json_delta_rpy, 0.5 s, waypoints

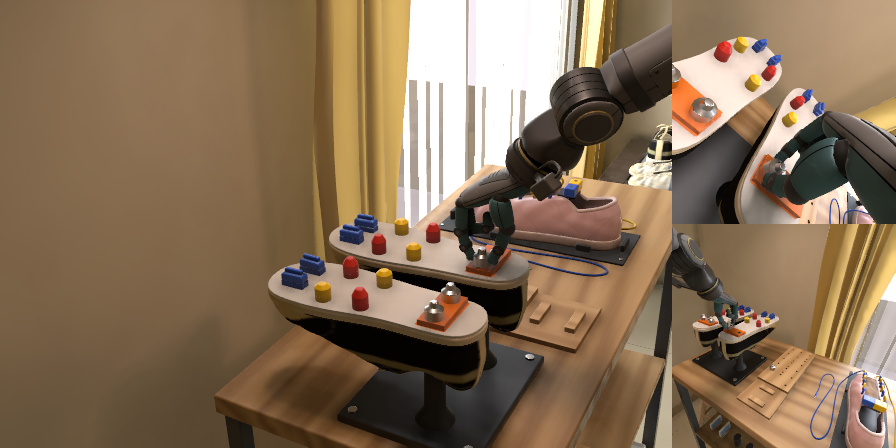R 480 96 181, -1 1 -100, 100 -5 -1, 7, tips 13 26 104, 13 54 106, 6 37 53. Base. Camera 168 876 612, 50 -76 -42, -85 -53 -6

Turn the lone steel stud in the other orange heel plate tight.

{"arm": {"position": {"x": -0.6, "y": -2.8, "z": 0.0}, "rotation": {"roll": -1.0, "pitch": -0.5, "yaw": -66.1}, "grip": 0.00, "thumb": {"thumb_x": 1.5, "thumb_y": 16.0, "thumb_z": -5.7}, "index": {"index_x": 3.2, "index_y": -21.5, "index_z": -8.3}, "middle": {"middle_x": 0.0, "middle_y": 0.0, "middle_z": -0.1}}, "base": {"forward": -0.4, "left": -0.3, "turn_left": 0.0}}
